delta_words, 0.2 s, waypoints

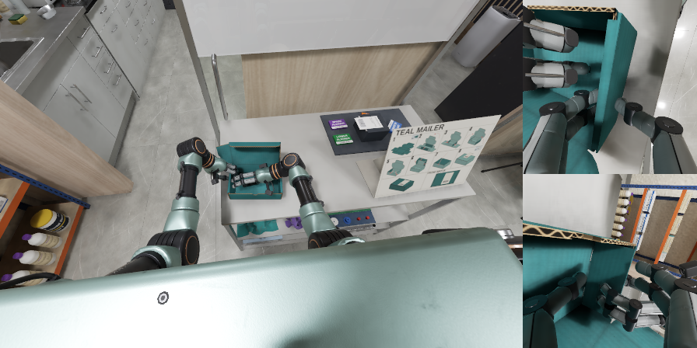R -85 696 348, -87 49 -8, -45 -84 -30, 61, tips 0 -39 145, 12 40 147, -12 40 146. L -130 714 389, 42 91 5, -90 42 -11, 12, tips 0 14 144, 12 -14 145, -12 -16 146. Base. Head -7 60. Camera 754, 0 87 49, 100 0 0

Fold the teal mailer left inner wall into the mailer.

R right 8 down 3 away 5 tipaway 4 ccw 1 tipright 2 open 3t500498500i500500500m500500500 L left 13 down 1 near 2 tipnear 1 tipleft 3 close 12t500481491i500515494m500516494 B500500500
